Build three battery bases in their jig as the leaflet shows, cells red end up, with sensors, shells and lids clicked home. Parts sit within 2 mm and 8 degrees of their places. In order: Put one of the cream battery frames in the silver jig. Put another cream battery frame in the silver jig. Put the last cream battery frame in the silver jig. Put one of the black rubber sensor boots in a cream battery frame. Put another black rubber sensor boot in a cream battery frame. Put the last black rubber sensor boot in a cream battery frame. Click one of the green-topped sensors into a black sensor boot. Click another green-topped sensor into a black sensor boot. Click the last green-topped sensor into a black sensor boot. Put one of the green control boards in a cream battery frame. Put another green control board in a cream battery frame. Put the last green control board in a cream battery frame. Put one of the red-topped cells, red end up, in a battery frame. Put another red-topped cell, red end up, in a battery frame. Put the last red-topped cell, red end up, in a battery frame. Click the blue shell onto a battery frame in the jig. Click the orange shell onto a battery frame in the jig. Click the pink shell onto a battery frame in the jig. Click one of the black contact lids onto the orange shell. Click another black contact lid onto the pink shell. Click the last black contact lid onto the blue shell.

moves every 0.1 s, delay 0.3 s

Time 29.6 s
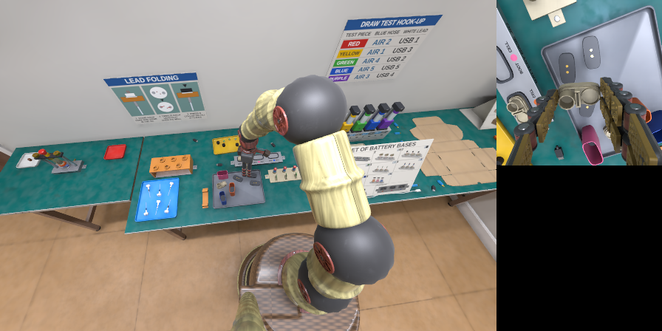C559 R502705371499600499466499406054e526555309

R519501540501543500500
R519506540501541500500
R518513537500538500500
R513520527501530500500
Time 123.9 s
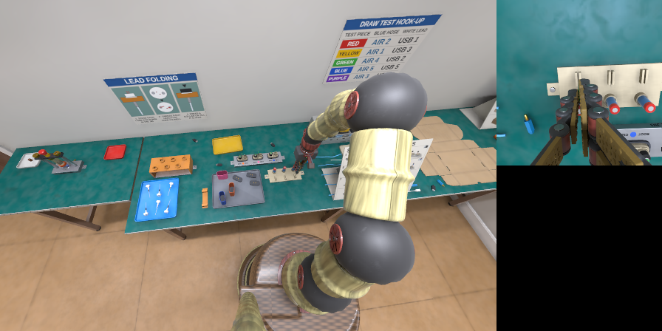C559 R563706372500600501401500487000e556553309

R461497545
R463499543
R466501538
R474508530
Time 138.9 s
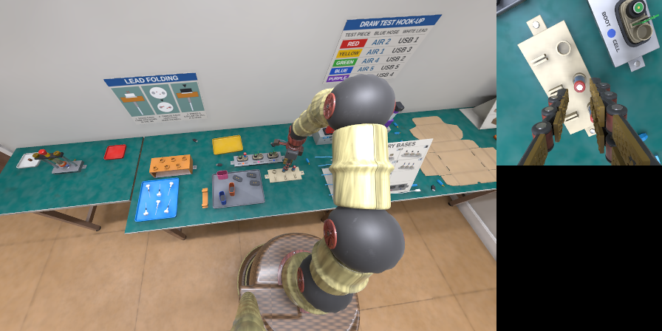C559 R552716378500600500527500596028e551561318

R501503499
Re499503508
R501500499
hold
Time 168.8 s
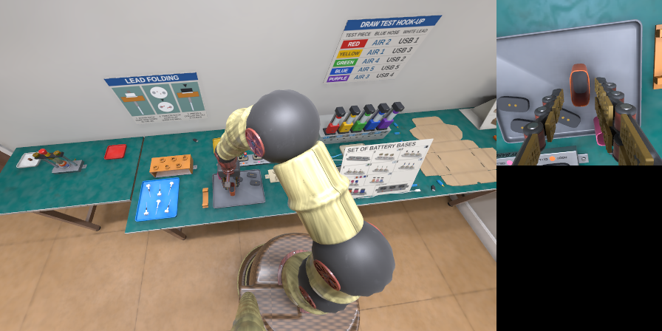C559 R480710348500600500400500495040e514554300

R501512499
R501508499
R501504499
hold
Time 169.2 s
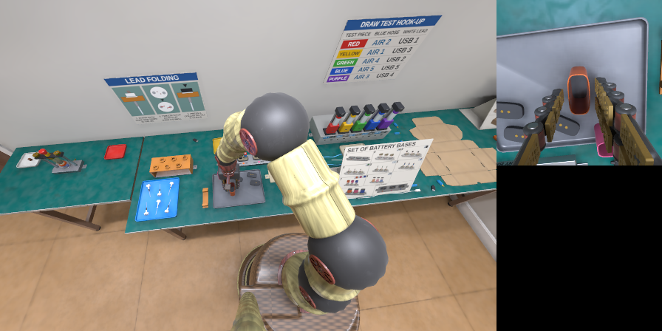C559 R480717348500600500400500495040e511559303

hold
R501498499500501500480
hold
hold
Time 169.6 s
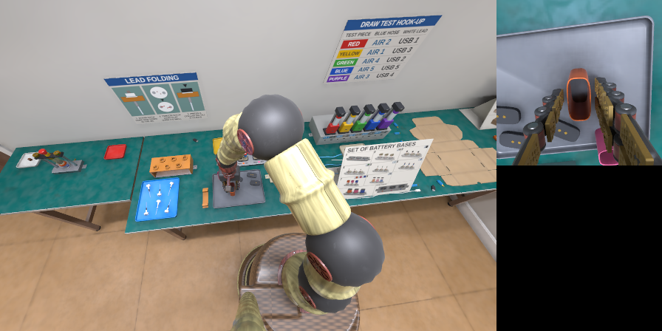C559 R480719348500600500400500495040e511559304

hold
hold
hold
hold
hold
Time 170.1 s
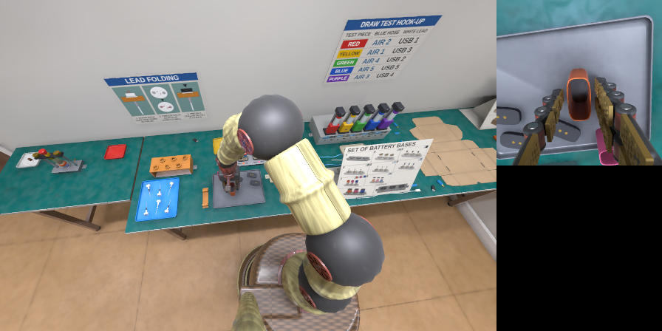C559 R480719348500600500400500496040e511560304

hold
hold
R501499499500500500492
hold
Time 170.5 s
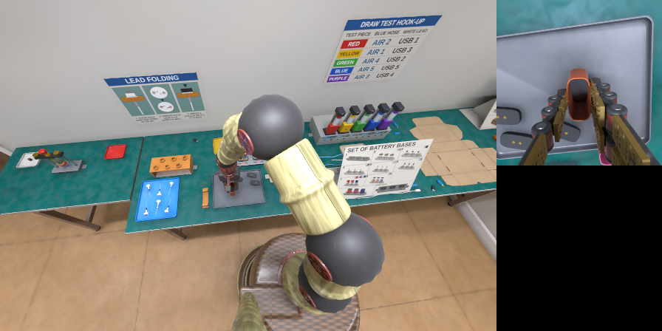C559 R480719348500600500400500496028e511560304

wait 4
R501488500500502500500
R501476501500506500500
R503462509501516501500
R506457517500525500500
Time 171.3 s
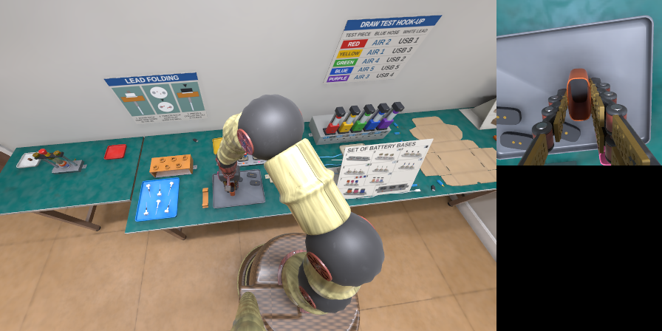C559 R480719348500600500400500496027e511559304

R509459530500534500500
R511467540499539500500
R512477547500543500500
R513484549500543500500
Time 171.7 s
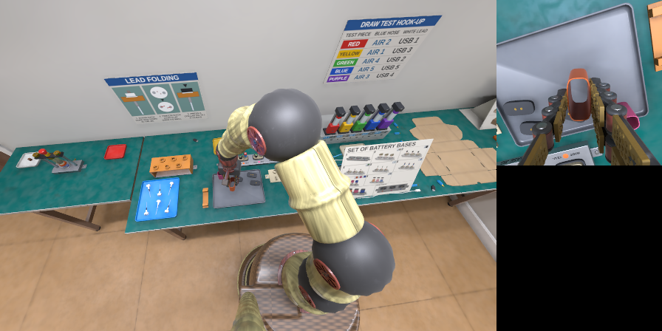C559 R481704353500600500402500522027e517551300

R515491549500543499500
R515493550501542499500
R514497549501538500500
R513498546502532500500
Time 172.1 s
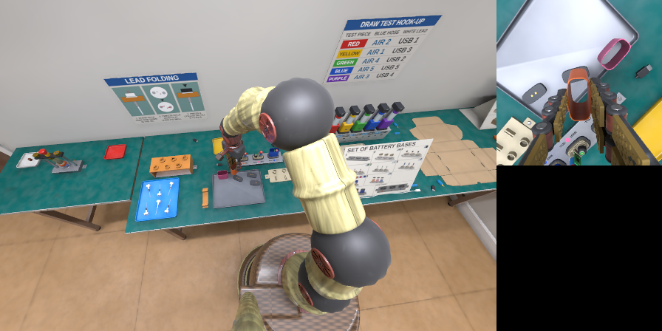C559 R486696372500600499432500574027e521554307

R511504536501524500500
R508508526501516500500
R505512513501508500500
R502510504
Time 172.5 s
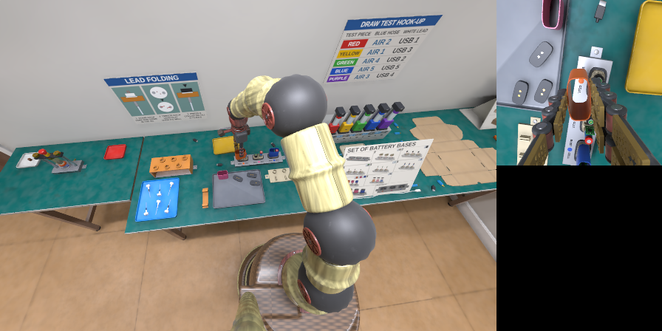C559 R491696392500600499477501597027e522560317

R501506499
R501501498501500500500
hold
hold
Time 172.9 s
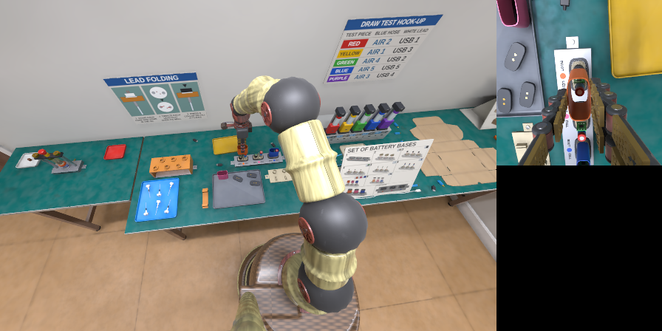C559 R492701397500600500488500599027e522564321

R501500499
R501502499
R501508498
R501512498
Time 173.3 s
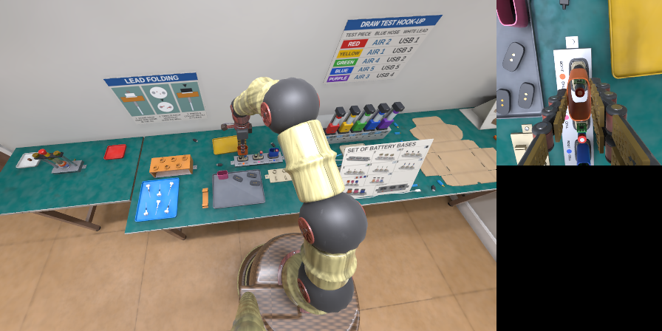C559 R492701397500600500488500599027e522564321

R501515499
R501515499
R501512499
R501508499
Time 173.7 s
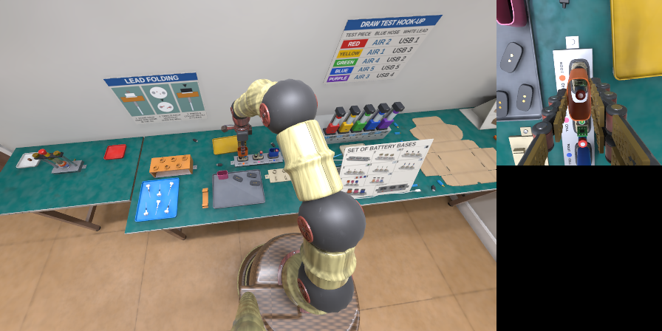C559 R493705397500600500488500599027e521567323

R501505499
R501506498
R501506499
R500506500
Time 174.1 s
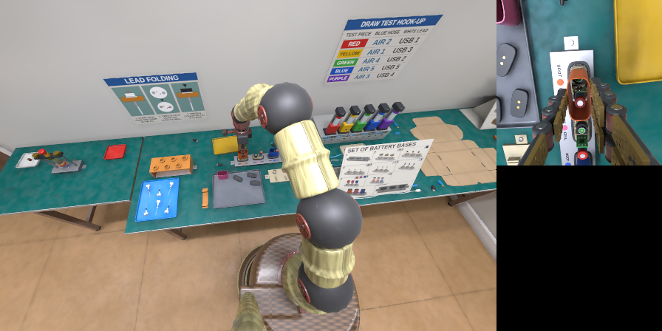C559 R493711396500600500488500599027e520569325

R501506498
hold
hold
hold
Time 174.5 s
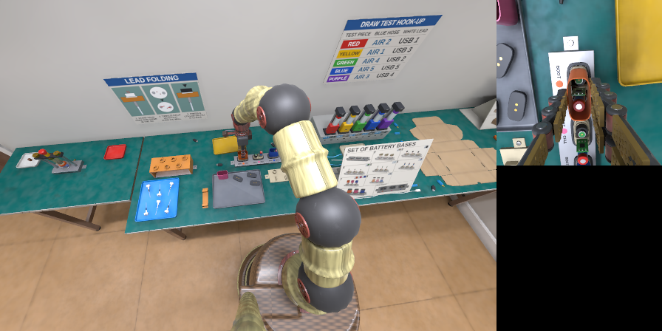C559 R492714397500600500488500599027e520571326

R501500499500500500510
R501500499500500500507
hold
hold
hold
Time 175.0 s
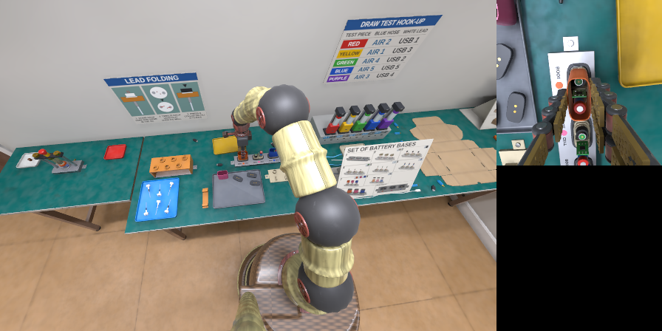C559 R492714397500600500488500599027e520571326

hold
R501493499
R501488498
R501484499
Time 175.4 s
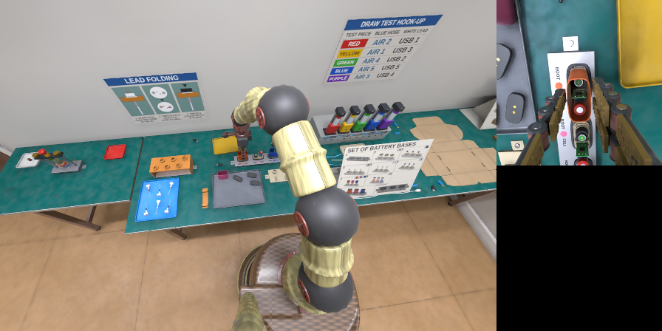C559 R492714397500600500488500599034e520571326

R501484499
R501487499
hold
R501497499
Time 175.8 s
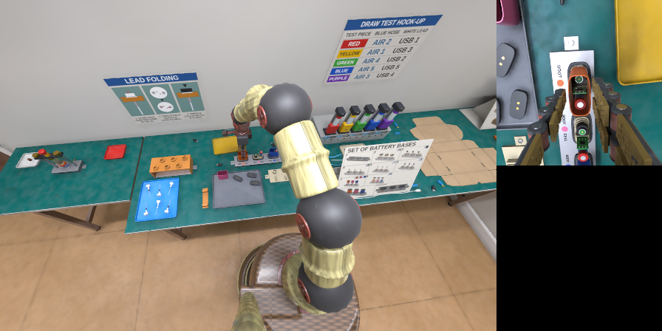C559 R492710397500600500488500599034e520569324

hold
R501498499500500500482
R501498499
hold
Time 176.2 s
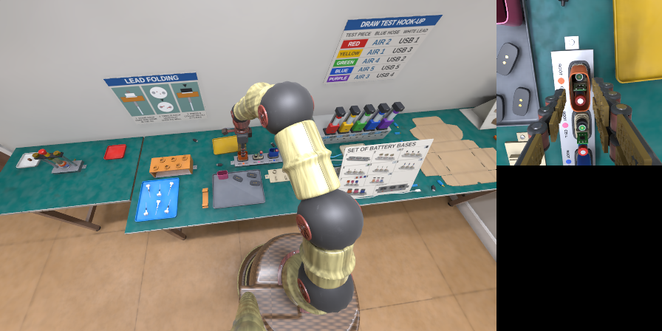C559 R493708397500600500488500599034e521568323

hold
hold
hold
hold
hold
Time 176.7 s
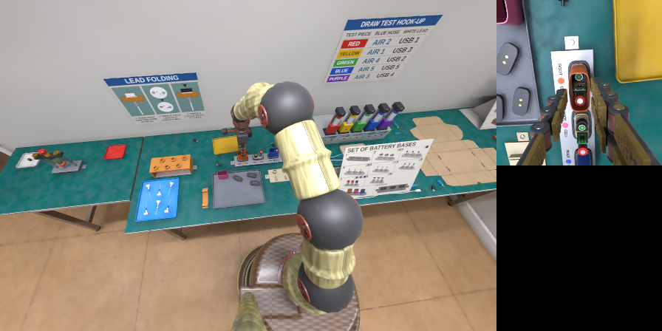C559 R493708397500600500488500599023e521568324

R501499499
R501501499
R501503499
R501504499
R501502499
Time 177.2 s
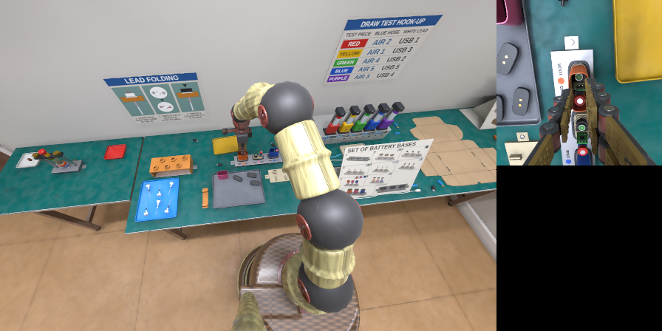C559 R493708397500600500488500599016e520568324

hold
hold
R501505499
R501509498
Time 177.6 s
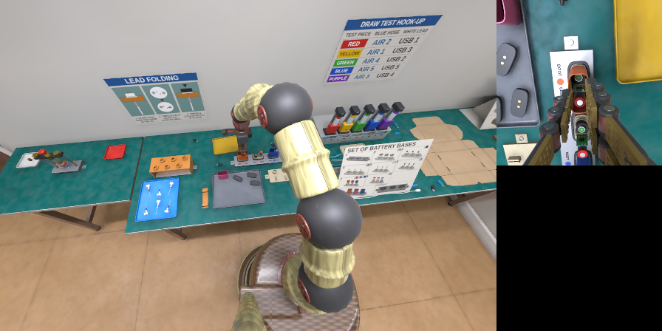C559 R492709397500600500488500599016e520569325

R501511498
R501513498
hold
hold
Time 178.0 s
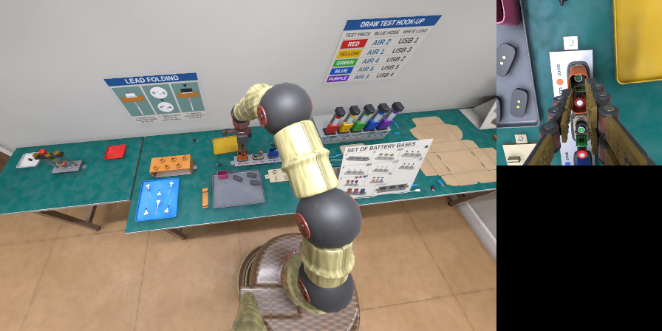C559 R492710398500600500488500599016e520570326

R501501497500500500524
R499491495
R488483483
R475479470500499501500
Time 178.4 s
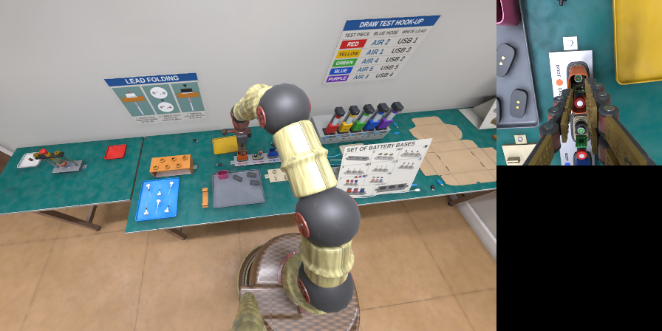C559 R492710399500600500488500599016e519570327

R465484459
R462493457500498500500
R462498459500498500500
R465500463
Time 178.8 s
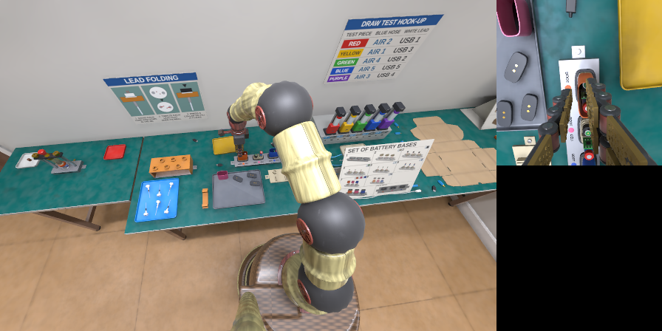C559 R483704387500600500487500599028e517563317

R472503469499499501500
R480508476
R490511486
R497512494
